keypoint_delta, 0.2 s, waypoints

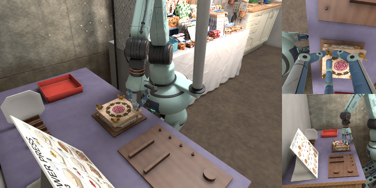R -11 475 647, 0 100 0, -96 0 -29, 20, tips 0 -18 147, 16 9 146, -16 9 147. Base. Camera 560, 1 54 84, 100 -1 0

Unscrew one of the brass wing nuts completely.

R500516501504500504498500495t500501500i500500500m500500500 B500500500
